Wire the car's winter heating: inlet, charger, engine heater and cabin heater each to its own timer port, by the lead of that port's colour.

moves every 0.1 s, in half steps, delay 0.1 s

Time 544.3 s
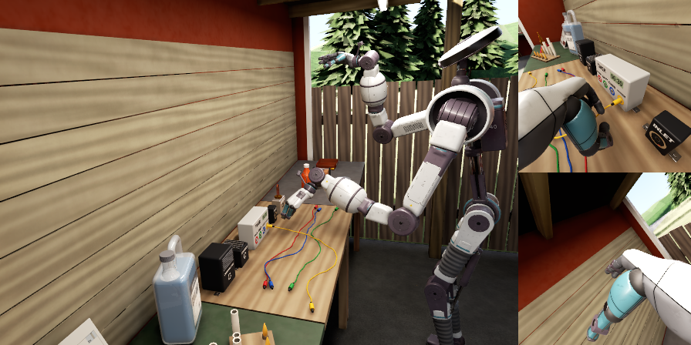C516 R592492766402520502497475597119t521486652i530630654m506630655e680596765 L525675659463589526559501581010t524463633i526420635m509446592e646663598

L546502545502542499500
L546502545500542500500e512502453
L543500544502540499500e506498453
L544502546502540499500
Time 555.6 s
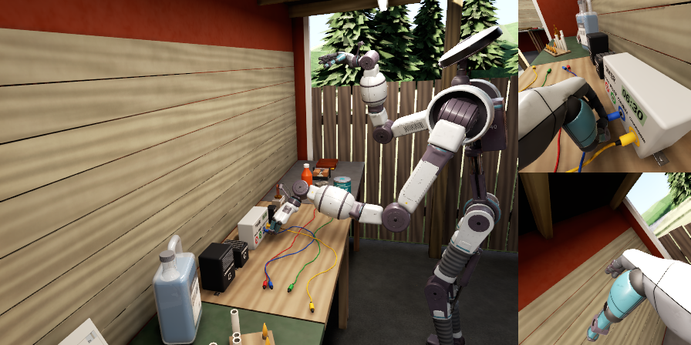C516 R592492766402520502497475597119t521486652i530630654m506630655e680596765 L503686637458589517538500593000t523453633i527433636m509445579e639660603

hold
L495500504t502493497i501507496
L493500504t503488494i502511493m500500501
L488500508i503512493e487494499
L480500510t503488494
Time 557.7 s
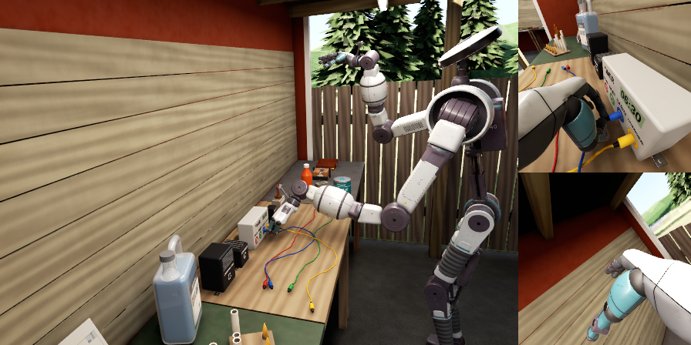C516 R591492766402520503497475597119t521486652i530630654m506630655e680596765 L502686637458589517538500593000t521451632i529434635m509444579e638659603

Lt504498500i500503499m500501501
Li500502499m500501502
Lt503499500m500501504
L501500502i500502499m500501505
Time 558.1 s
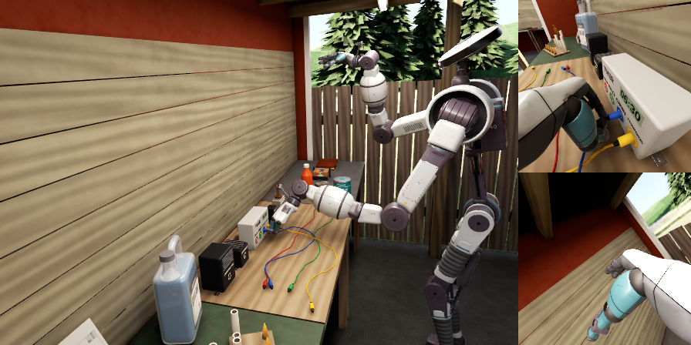C516 R592492766402520502497475597119t521486652i530630654m506630655e680596765 L503685637458589517538500593000t521452633i528434636m509445580e638659603

Lt503500499i500501499
Lt502504500i499495500m500502504
Lt502509501i499489500m500502505
Lt501510501i498488500m500502505
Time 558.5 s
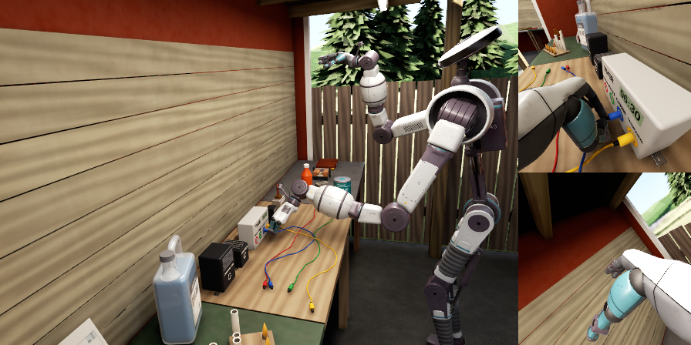C516 R591492766402520502497475597119t521486652i530630654m506630655e680596765 L503686637458589517538500592000t523455633i527431635m509447586e638659603

Li499492500m500500503
Lm500498504
hold
hold
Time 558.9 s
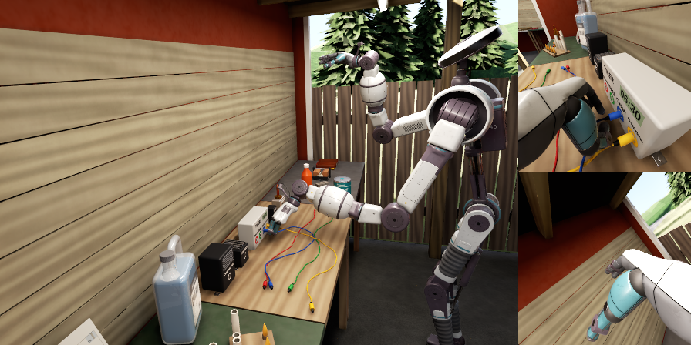C516 R592492766402520502497475597119t521486652i530630654m506630655e680596765 L503686637458589517538500592009t524463633i526421636m509447591e638659603

Lt500501500
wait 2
Lt501501500
L504494499
L512488497
L519474495t500501500
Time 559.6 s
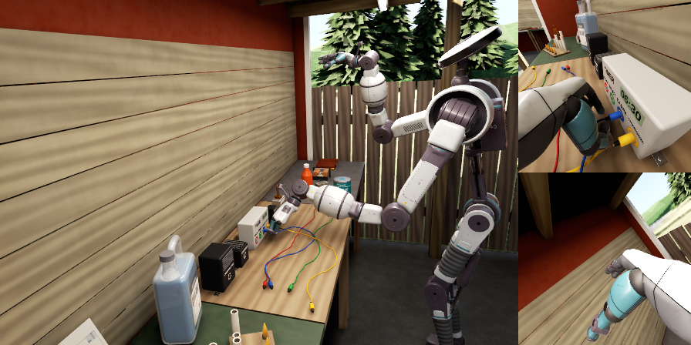C516 R591492766402520502497475597119t521486652i530630654m506630655e680596765 L503685637458589517538500592010t525463633i526420636m509446592e638660603

L527458493500502500500
L538452504500508500500t499500500e519508478
L556460522500520500500e533514468
L569478541500530500500e546520464
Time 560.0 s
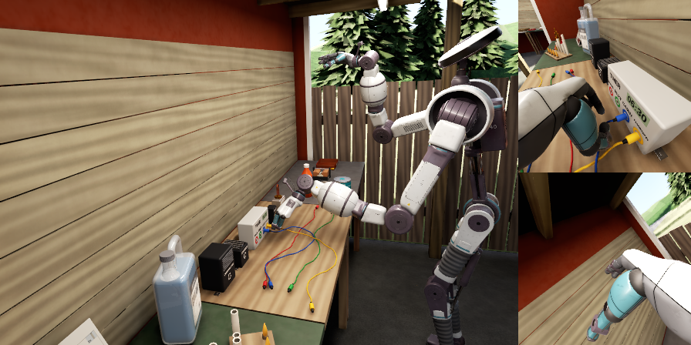C516 R592492766402520502497475597119t521486652i530630654m506630655e680596765 L510677637458589519541500591010t524464633i526420636m509446592e641661600

L577492553500536500500e552522463
L577500562500540500500e551520461
L577500562500542500500e549516459
L577502562502542499500e545512459
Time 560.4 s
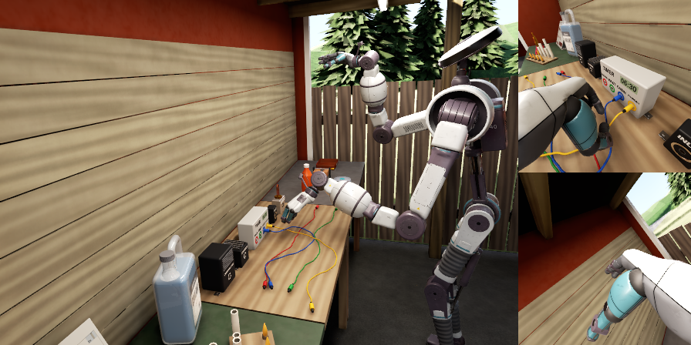C516 R592492766402520502497475597119t521486652i530630654m506630655e680596765 L525675648464589528563501578010t524464633i526420636m509446592e651665593

L577502562502542499500e540508458
L578504563501542498500e534506459
L577502562499542498500e528504459
L577502562502542499500e524502460
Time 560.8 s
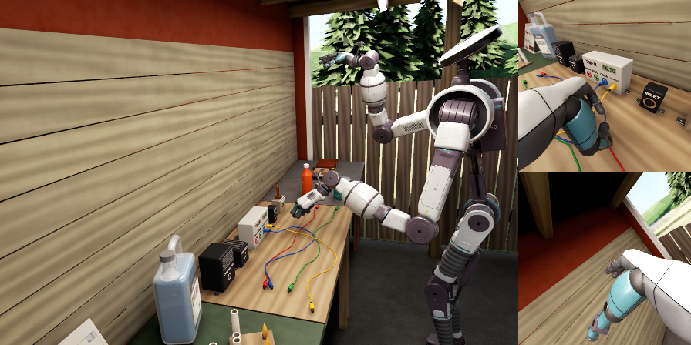C516 R592492766402520502497475597119t521486652i530630654m506630655e680596765 L541676661474589537582500557010t524464633i526420636m509446592e659667585

L578502563502542499500e520500461
L576502564502542499500e515498465
L576502564502542499500e507494467
L578504563501542498500e504494468
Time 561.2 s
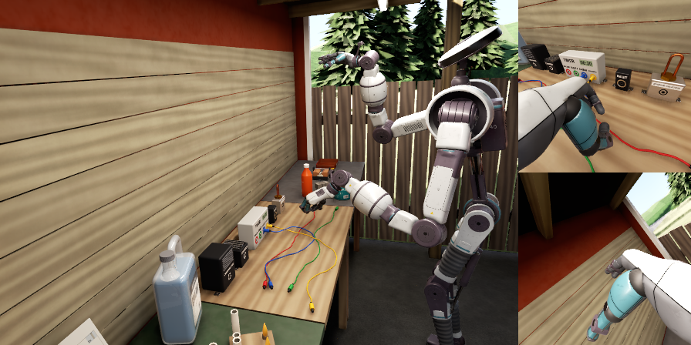C516 R592492766402520502497475597119t521486652i530630654m506630655e680596765 L557676674485589543595501532010t524464633i526420636m509446592e663667578

L576502564502542499500e498492471
L576502564502542499500e493492475
L576506564500542500500e490492478
L576512564501542498500e487492483
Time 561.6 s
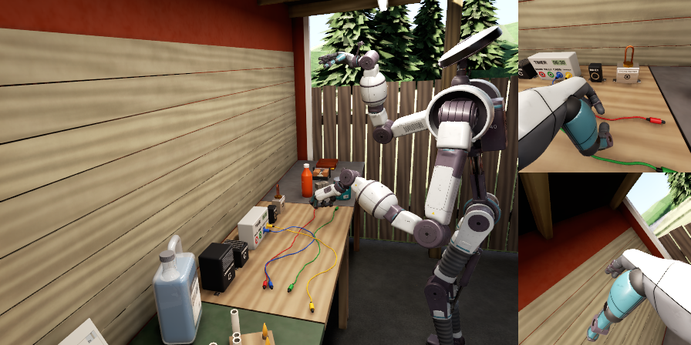C516 R592492766402520502497475597119t521486652i530630654m506630655e680596765 L574676686497589545600501504010t524464633i526420636m509446592e664666572

L576518564501542498500e486492485
L571528561501540498500e485492490
L568536558502536499500e488494493
L555534547502530499500
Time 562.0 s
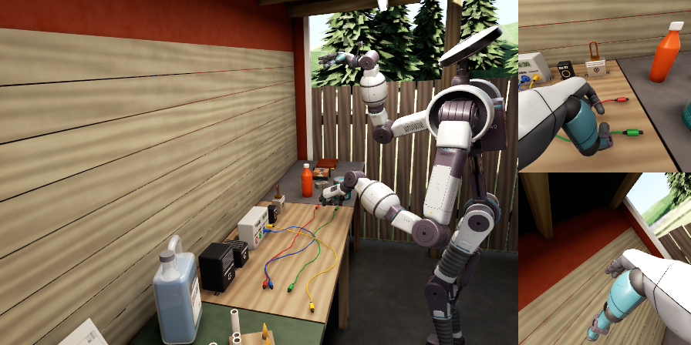C516 R592492766402520503497475597119t521486652i530630654m506630655e680596765 L589680699510589544597500477010t524464633i526420636m509446592e661665570

L538528533502522499500
L520518519502514499500
hold
hold
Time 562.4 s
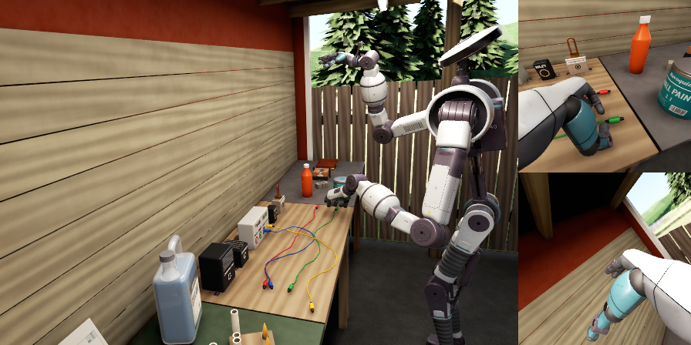C516 R592492766402520502497475597119t521486652i530630654m506630655e680596765 L597685705516589543593501464010t524464633i526420636m509446592e660664569

hold
L493514506
L491524511499500498500
L491532513
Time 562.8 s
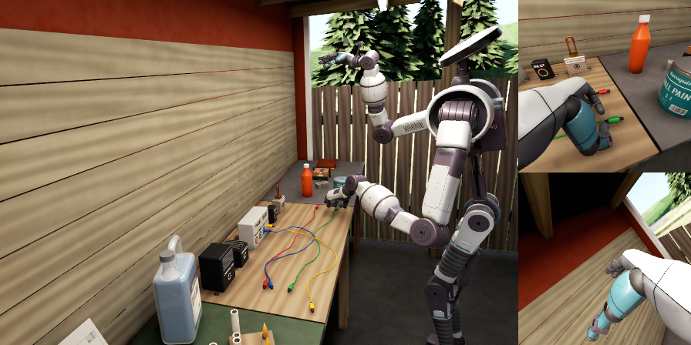C516 R592492766402520502497475597119t521486652i530630654m506630655e680596765 L596687705516589543593500464010t524464633i526420636m509446592e660664569

L492530508
L497528503
L498520501
L500512500
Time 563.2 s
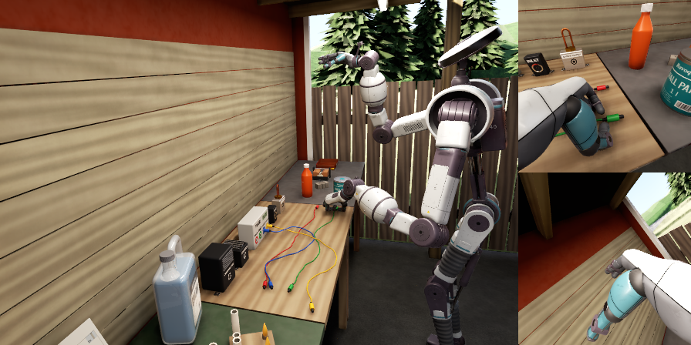C516 R591492766402520502497475597119t521486652i530630654m506630655e680596765 L595692707517589543593500463010t524464633i526420636m509446592e660665571

hold
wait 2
Lt500500501
Lt500497501i500504500
L500504500t500496500i501505500
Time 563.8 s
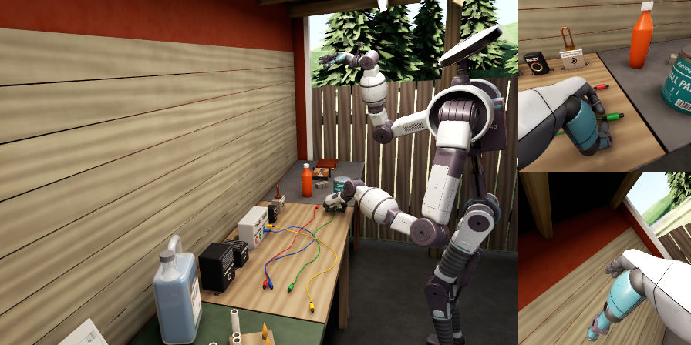C516 R592492766402520502497475597119t521486652i530630654m506630655e680596765 L595693707517589543593500464010t524463633i526420635m509446592e660665571

Lt500496500i501505500
Li501505500
L498504501t499498500i500505500
Lt499497501i500505500
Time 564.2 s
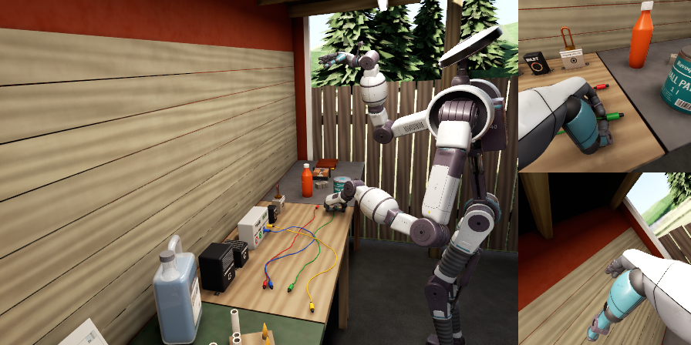C516 R592492766402520502497475597119t521486652i530630654m506630655e680596765 L595693707517589543593500464003t525460633i527426635m509446592e660665571

Lt499497501i500505500
Lt499496500i500505500
Lt499501500i500501500
Lt500498499i501503498
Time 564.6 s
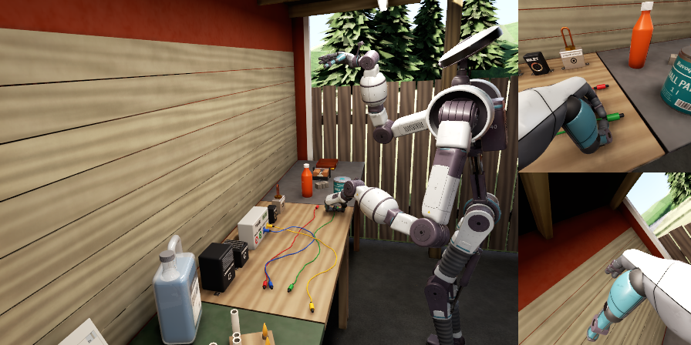C516 R592492766402520502497475597119t521486652i530630654m506630655e680596765 L595693707517589543593500464000t525458633i527431636m509446592e660665571

Lt500496498i501505497m500500497
Lt500494498i501506497m500501496
Lm500500496
Lm500500496
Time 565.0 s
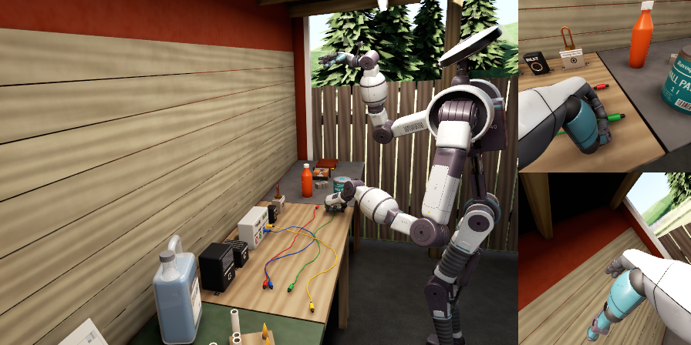C516 R592492766402520502497475597119t521486652i530630654m506630655e680596765 L595693707517589543593500464000t525456632i528434635m509446590e660665571

Lm500500496
L498498501m500500496
L498484501500498500500m500500496
L494466500500494500500m500500496
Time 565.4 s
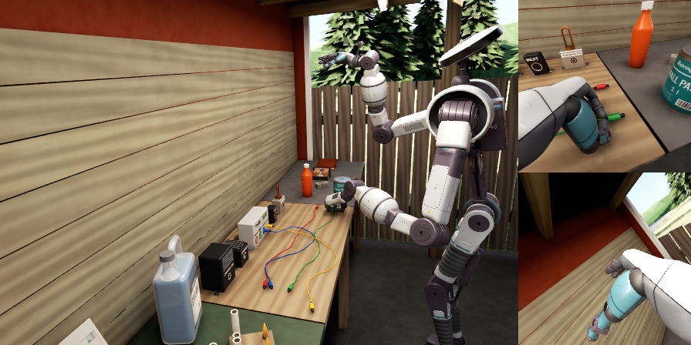C516 R592492766402520502497475597119t521486652i530630654m506630655e680596765 L595693707517589543593500464000t525456632i528434635m509446585e660665571

L485452500502484501500t500497499i501503499m500500496
L473450499504474501500t499498500i500502499m500499498
L463462502506468498500m500499501
L452470501506464498500t500497499i501503498
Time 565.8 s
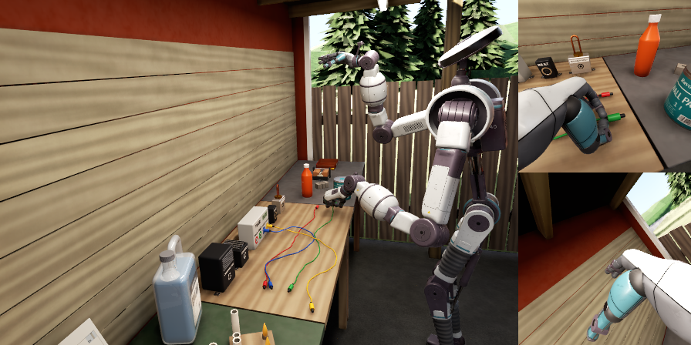C516 R591492766402520502497475597119t521486652i530630654m506630655e680596765 L592685707512588546596500473000t525456633i528434635m509446580e662666575

L451478501506462498500t501496498i501504498m500500501e526516555
L450478499506460500500m500500499e526514557
L449480497506460500500t500495498i500505497m500499498e521512554
L450482493506462500500t500494498i501505497m500499498e503504541
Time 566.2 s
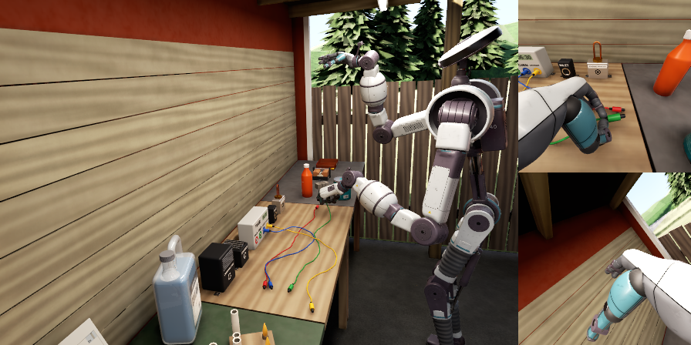C516 R591492766402520502497475597119t521486652i530630654m506630655e680596765 L582680707501586551600499498000t525456633i528434635m509445581e667669585

L451486487506462500500e486498523
L449488481506460500500m500500499e474496511
L450494477506460500500i501506497e478496510
L451498472506462500500e483498515
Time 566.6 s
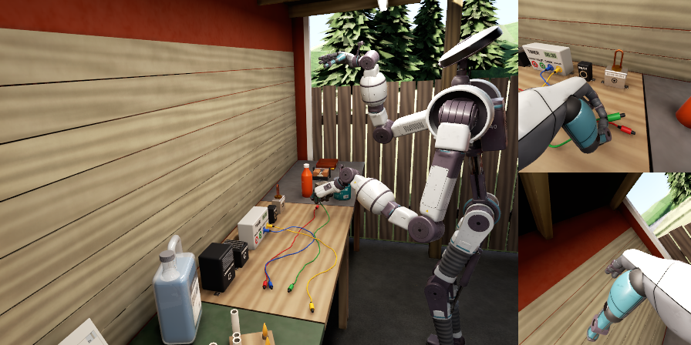C516 R592492766402520502497475597119t521486652i530630654m506630655e680596765 L571676705488583554597498525000t524455633i528434635m509444579e666669591

L452498468506462500500e477494506
L452502461506462500500e481496507
L450504456506462500500e492498515
L452508453508462498500e486496508
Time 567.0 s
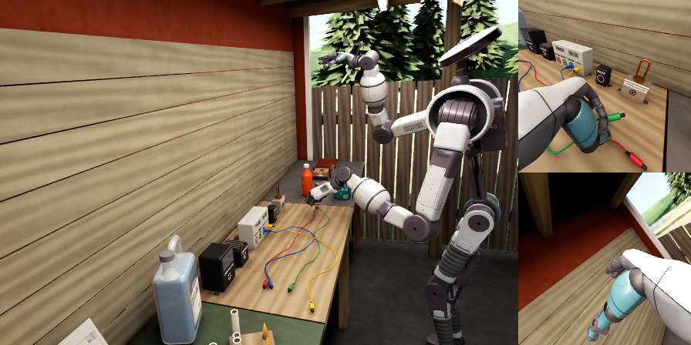C516 R592492766402520502497475597119t521486652i530630654m506630655e680596765 L560676699473580553587496549000t524455633i528434635m509444579e661669592

L452508453506460498500e476492504
L449508452506460498500e481494514
L452508453506462498500e492498525
L452510453506462498500e477494515
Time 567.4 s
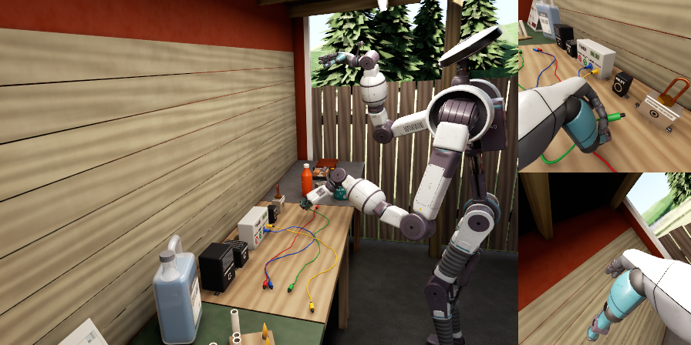C516 R592492766402520502497475597119t521486652i530630654m506630655e680596765 L550677689461578549571492570000t524455633i528434635m509444579e658668594

L447512459506464500500e463490510
L440516465504466501500e464488520
L439524475504472499500t500496498i500505498e472490535
L440524487504476499500t500497499i500503499e474490540
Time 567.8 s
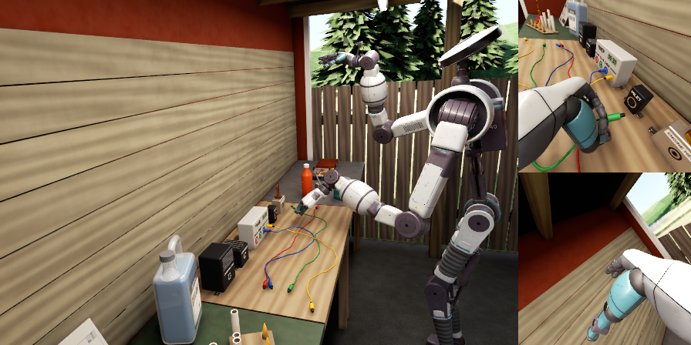C516 R592492766402520502497475597119t521486652i530630654m506630655e680596765 L539680680450576541551488585000t524455633i528434635m509444579e653666598

L447526496502482499500i501504498m500500501e470488535
L452524501502488499500t500495498i501505497e464484520
L459518501500492500500m500500499e463484510
L469514500500494500500t501494498i501506497m500500499e465484499
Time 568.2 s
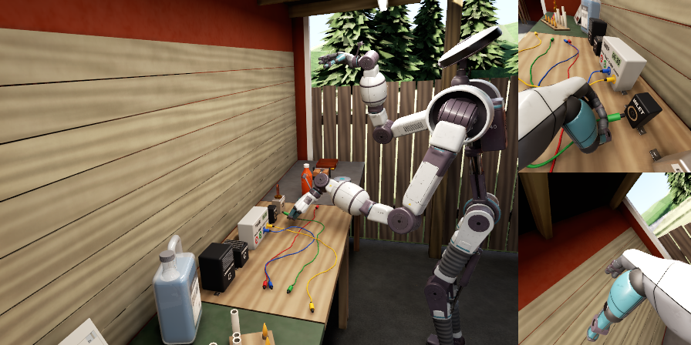C516 R592492766402520503497475597119t521486652i530630654m506630655e680596765 L527685679445576536540486591000t524455633i528434636m509444580e647664604

L485510500500496500500e479492498
Lt500496498i501504498e491496496
Lt500497499i501503499m500500502
Lm500501503
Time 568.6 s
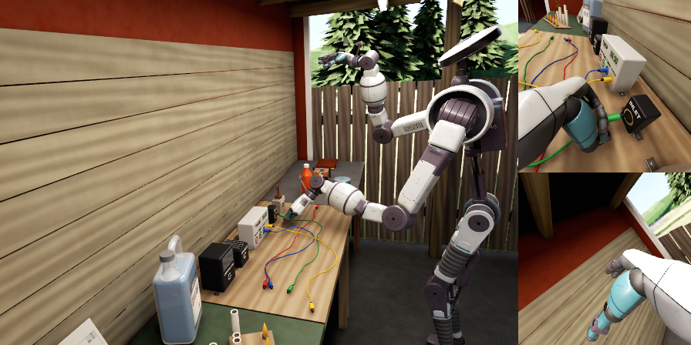C516 R591492766402520502497475597119t521486652i530630654m506630655e680596765 L523687678444576534537486592000t524455633i528434636m509444579e642662604

Lm500501503
L499500502500502500500i500504498m500501503
L495498505500506500500
L494496508498508501500
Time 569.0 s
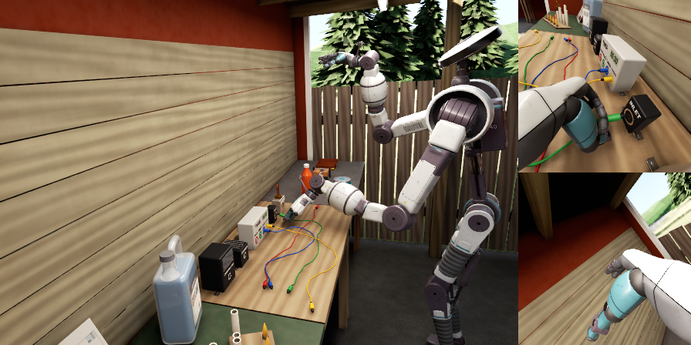C516 R592492766402520502497475597119t521486652i530630654m506630655e680596765 L523687679444576534537486592000t524455634i528434636m509445582e642662604

L494494508498508501500
L495498505
L492502502
L492506500
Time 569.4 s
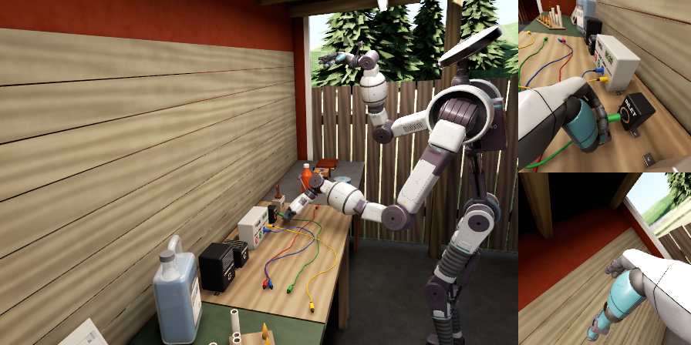C516 R592492766402520502497475597119t521486652i530630654m506630655e680596765 L522686680446576536541487590000t524456634i528434636m509446583e641661603

L494506500
L496508499
L498506499
L498506499
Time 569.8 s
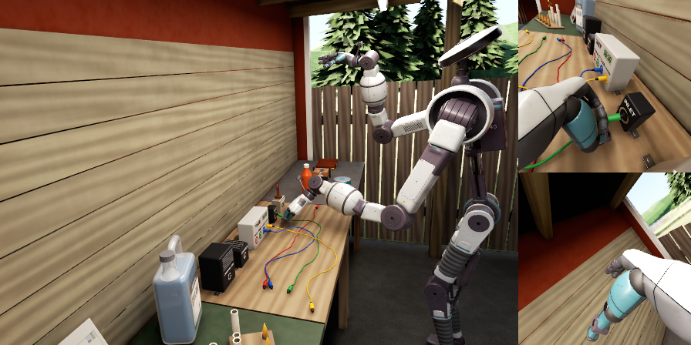C516 R591492766402520502497475597119t521486652i530630654m506630655e680596765 L521687680446576536542487590000t524456634i528434636m509446583e641661604

L498504501499500496500
L496502501498498492500
L496500501497496490500
L498500501495494489500
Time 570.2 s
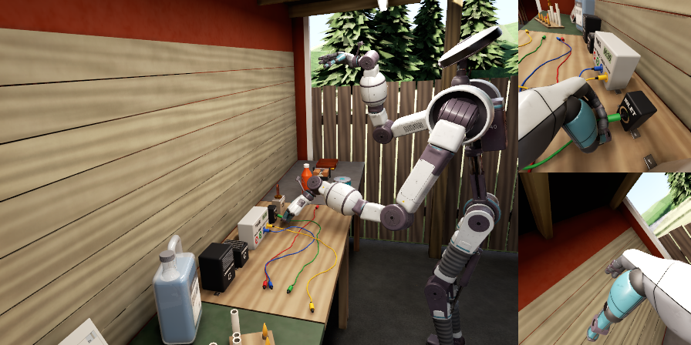C516 R592492766402520502497475597119t521486652i530630654m506630655e680596765 L520688680447577536541486590000t524456634i528434636m509446583e640660605

L498502501494494487500
L497494503494494485500
L499488504493494483500
L500484508493494481500
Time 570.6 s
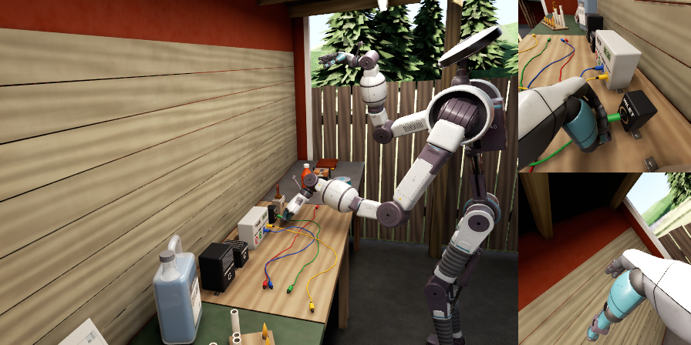C516 R592492766402520503497475597119t521486652i530630654m506630655e680596765 L520688680453583531536486592000t524455634i528434636m509446583e637658610

L498484509495492483500t501495498i501505497m500500499e470478533
L498490507496494487500m500499498
L497494503i501506497m500499497
Lt501494497m500499497
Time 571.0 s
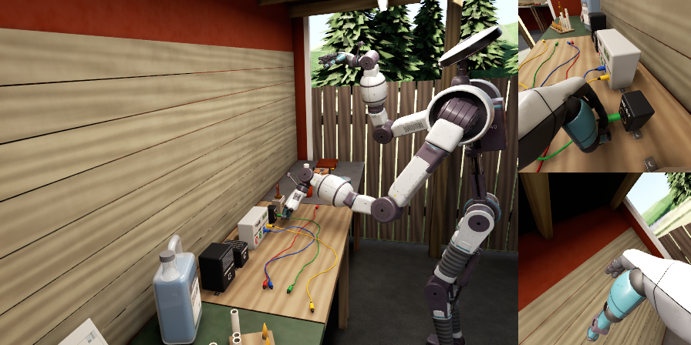C516 R592492766402520502497475597119t521486652i530630654m506630655e680596765 L520686681461588526530486594000t524455634i527434636m509445582e633655616

Li502507496
hold
L497500503i501507496m500500499
L495500504
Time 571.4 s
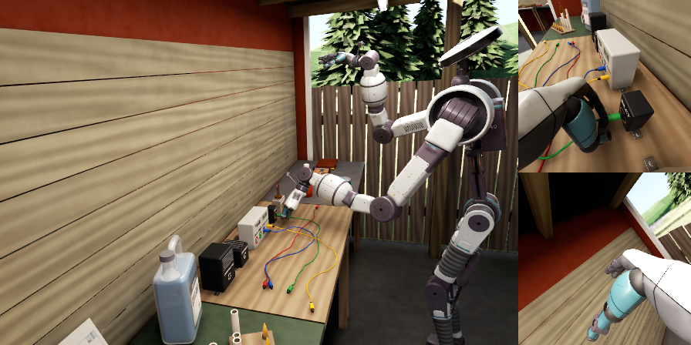C516 R592492766402520502497475597119t521486652i530630654m506630655e680596765 L521686681462589525530486594000t525455633i528434636m509444580e632655616

L493500504
hold
hold
hold
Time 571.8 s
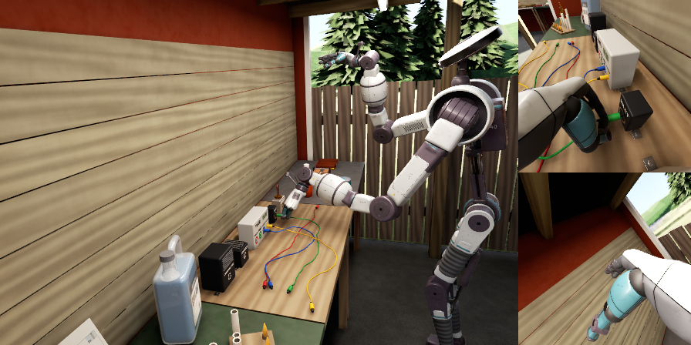C516 R592492766402520502497475597119t521486652i530630654m506630655e680596765 L520685681462589525530486594000t524455633i528434636m509444579e632655616

hold
L494502502
L492504502t501490495i502510494m500500501
L487504504t502484492i503515491
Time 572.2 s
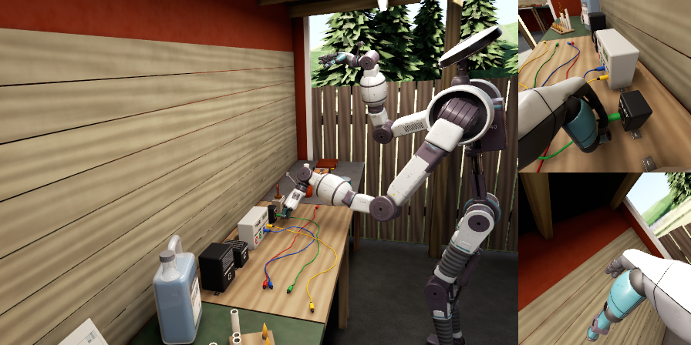C516 R592492766402520502497475597119t521486652i530630654m506630655e680596765 L520686681462589525530486594000t524455633i528434636m509444579e632654617

L481502505t502483491i503517490
L477500506i504517490
L474496509t503483491m500500499
hold
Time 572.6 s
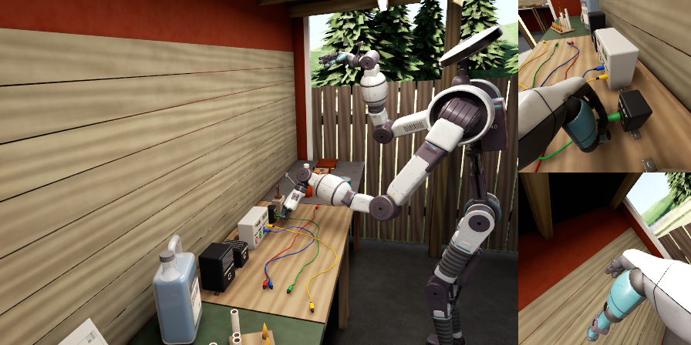C516 R592492766402520502497475597119t521486652i530630654m506630655e680596765 L519687681462589525530486594000t524454633i528435635m509444580e631654617

hold
L481498507
L490504503
L492502502
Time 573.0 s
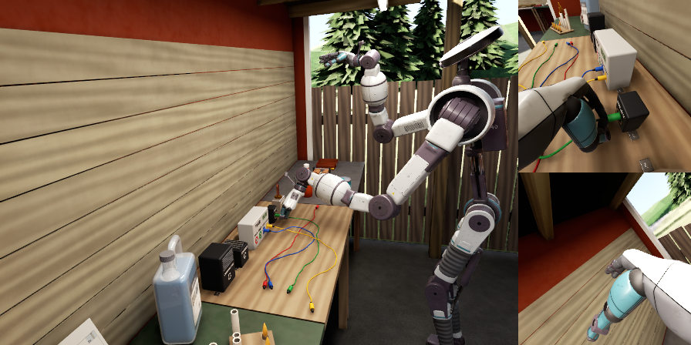C516 R592491766402520502497475597119t521486652i530630654m506630655e680596765 L518686681462589525530486594000t523454634i528435635m509444579e631653618

hold
hold
hold
L494502502t503484491i503516490
L500502500t502488494i502512494m500500499
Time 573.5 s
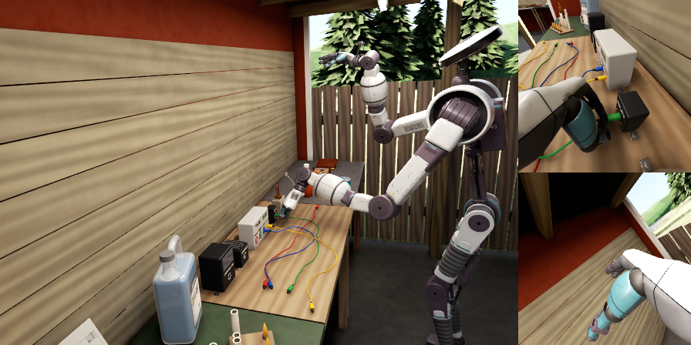C516 R592492766402520502497475597119t521486652i530630654m506630655e680596765 L518686681462589525530486594000t524454634i528435635m509444579e631654618

L502502499t502492496i502509496
L502502499t500494497i499507496
Lt500495497i497506496
L502502499t501497498i499505497m500500501
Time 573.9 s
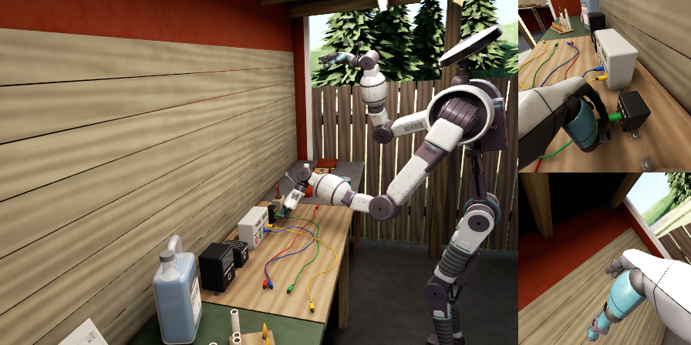C516 R592492766402520502497475597119t521486652i530630654m506630655e680596765 L519686681462589525530486594000t524454633i528434636m509444578e631654617

Lt501497499i500504498m500500503
Lm500501504
Lt501497499i501503498m500501505
Lt501498499i501502498
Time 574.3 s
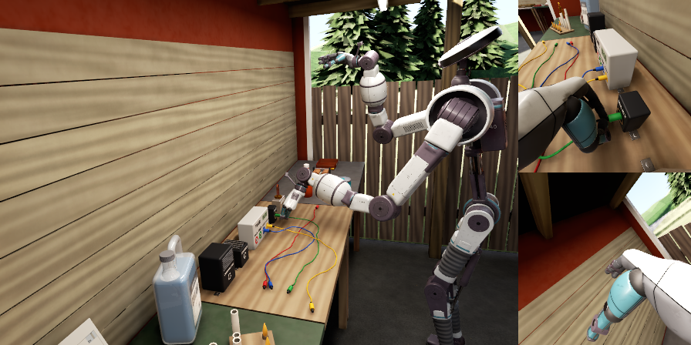C516 R591492766402520502497475597119t521486652i530630654m506630655e680596765 L519686681462589526530486594000t523455633i528435636m509445581e631654617

Lt501502500i500495499m500500506
L502502499t500507500i498488500m500500507
Lt500508500i498487500m499500507
Lm499500505
